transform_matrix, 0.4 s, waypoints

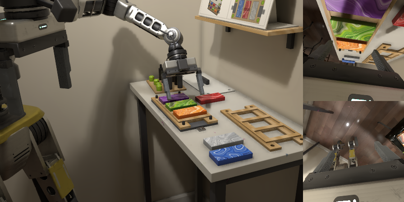R 348 -205 295, 0 0 -100, 0 -100 0, 110. L 409 411 73, 32 -41 -85, 82 58 3, 109. Base. Camera 701 -591 465, -36 86 -37, 93 37 -5
right matrix: 1.000 0.000 0.000 0.348 0.000 -1.000 0.001 -0.205 0.000 -0.001 -1.000 0.295; gripper: 0.110
left matrix: -0.482 0.816 0.317 0.409 0.706 0.577 -0.412 0.411 -0.519 0.025 -0.854 0.073; gripper: 0.109
base: 0.000 0.000 0.000

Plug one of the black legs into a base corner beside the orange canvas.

right matrix: 1.000 0.000 0.000 0.348 0.000 -1.000 0.001 -0.204 0.000 -0.001 -1.000 0.295
left matrix: -0.394 0.902 0.176 0.359 0.859 0.430 -0.279 0.490 -0.327 0.041 -0.944 0.090; gripper: 0.070
